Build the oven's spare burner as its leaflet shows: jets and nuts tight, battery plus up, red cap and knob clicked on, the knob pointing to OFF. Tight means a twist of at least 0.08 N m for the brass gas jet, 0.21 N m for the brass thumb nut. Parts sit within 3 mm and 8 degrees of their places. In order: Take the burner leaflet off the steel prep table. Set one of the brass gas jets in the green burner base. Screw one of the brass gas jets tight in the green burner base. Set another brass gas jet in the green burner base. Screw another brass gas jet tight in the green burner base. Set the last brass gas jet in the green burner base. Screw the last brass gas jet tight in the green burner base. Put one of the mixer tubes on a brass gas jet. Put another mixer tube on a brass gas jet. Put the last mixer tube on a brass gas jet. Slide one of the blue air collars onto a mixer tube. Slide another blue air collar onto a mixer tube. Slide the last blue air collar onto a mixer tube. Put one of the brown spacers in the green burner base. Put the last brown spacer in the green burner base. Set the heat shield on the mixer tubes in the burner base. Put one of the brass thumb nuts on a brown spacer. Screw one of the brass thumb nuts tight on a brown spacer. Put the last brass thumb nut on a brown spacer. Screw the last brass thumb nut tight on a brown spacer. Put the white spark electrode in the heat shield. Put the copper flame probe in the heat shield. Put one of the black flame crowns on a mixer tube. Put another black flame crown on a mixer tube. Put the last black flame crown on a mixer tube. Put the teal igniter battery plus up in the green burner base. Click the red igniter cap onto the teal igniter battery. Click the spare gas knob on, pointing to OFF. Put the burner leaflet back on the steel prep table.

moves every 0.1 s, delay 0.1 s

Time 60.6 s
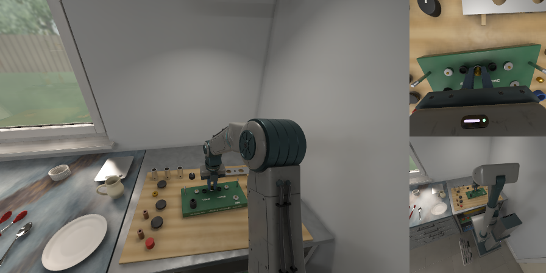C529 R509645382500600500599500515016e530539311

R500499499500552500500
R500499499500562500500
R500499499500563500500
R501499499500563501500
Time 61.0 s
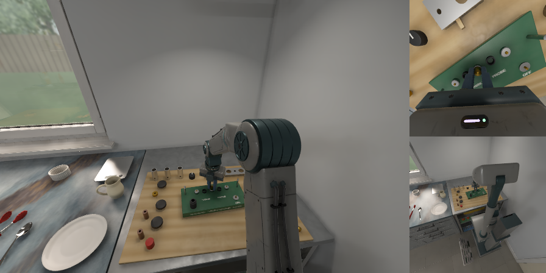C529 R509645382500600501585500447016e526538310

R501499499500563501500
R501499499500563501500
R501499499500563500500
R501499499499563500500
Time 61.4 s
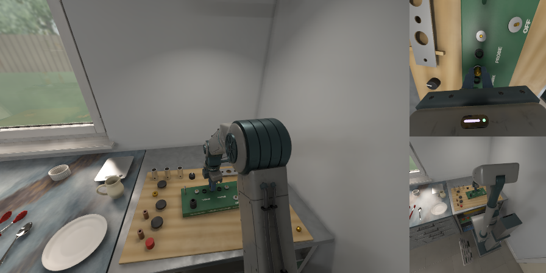C529 R509645382500600501513501401016e522538309

R501499499499563501500
R501499499500563501500
R501499499500563500500e484501497
R501499499500563500500
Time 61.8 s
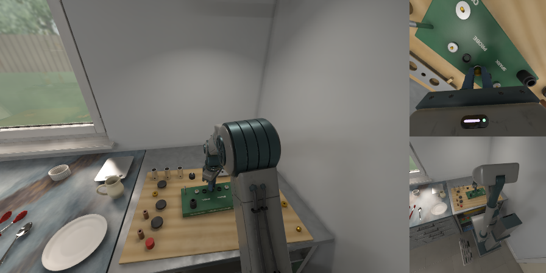C529 R509645382500600501432500427016e516538308

R501499499500563500500
R501499499500564501500
R501500499500564501500
R501500499500563501500
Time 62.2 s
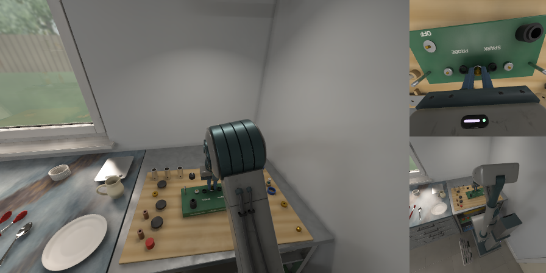C529 R509645382500600501400500506016e511539307

R501500499499563501500
R501500499499563501500
R501500499500563500500e480506498
R501500499500563500500
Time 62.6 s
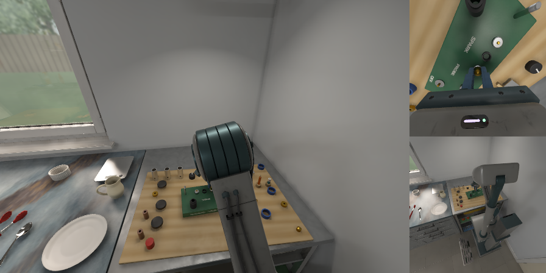C529 R509645382500600500441500581016e504541307

R502500499500563500500
R502500499500563500500
R502500499500563500500
R502500499500564500500
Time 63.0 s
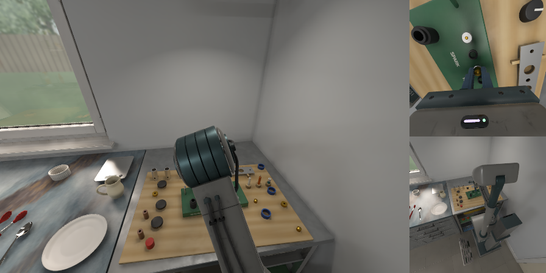C529 R509645382500600500525500597016e497543306

R502500499500564500500e475512498
R502500499500563500500
R502500499500563500500
R502500499500563500500
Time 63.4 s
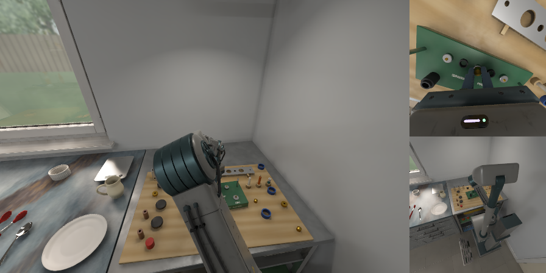C529 R509645382500600500590500543016e487548305

R502500499500554500500
R502500499500532499500
hold
hold
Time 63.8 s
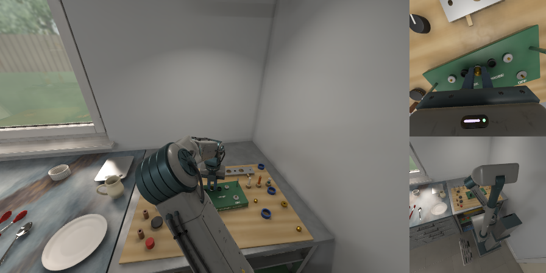C529 R509645382500600501598500483016e482552305

hold
R500500500500500500500
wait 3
R501500500500500500510
R501500500500500500509
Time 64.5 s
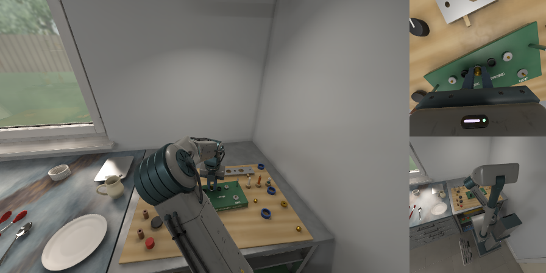C529 R508645382500600501598500482016e481552305

hold
hold
R500500499500494500500
R501500499500472499500
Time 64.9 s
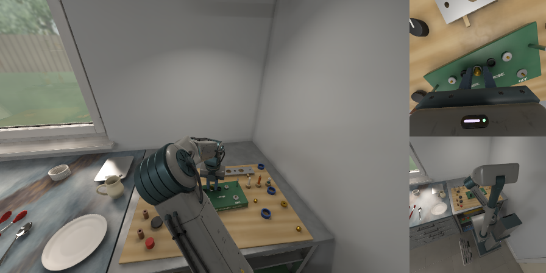C529 R509645382500600501599500484025e482551305

R501500499499450499500
R501499500499439500500
R501499501500437500500
R500499500500437500500
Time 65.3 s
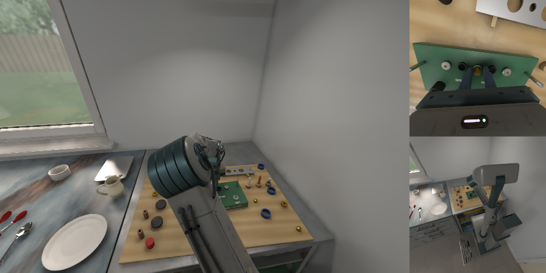C529 R509645382500600500582500557025e491546306

R500500499500437500500
R500500500500437500500
R500500500500437500500
R500499500500437499500
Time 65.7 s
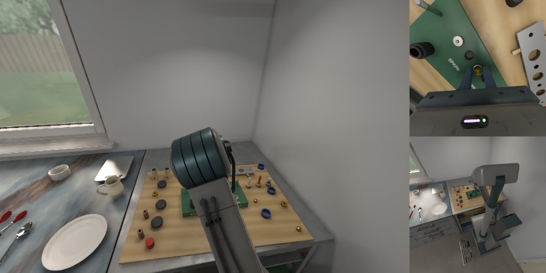C529 R509645382500600500508500600025e500542306

R500500500500437499500e515495502
R500500500500437499500
R500500500499437500500
R500499500499437500500
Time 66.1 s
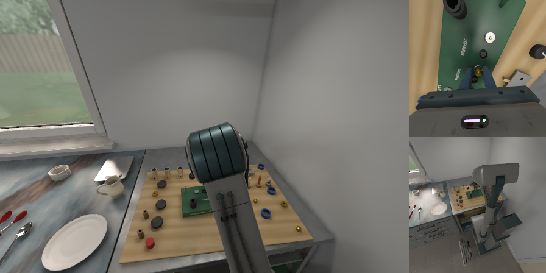C529 R509645382500600500428500570025e507540307

R500500500500437500500
R499500500500437500500
R500500500500437499500
R500500500500437499500
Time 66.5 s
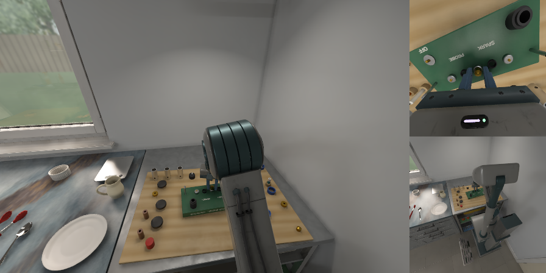C529 R509645382500600500401500489025e513539308

R500500500500437500500
R500499500500437500500
R500499500500437500500e510499501
R500500500500437499500
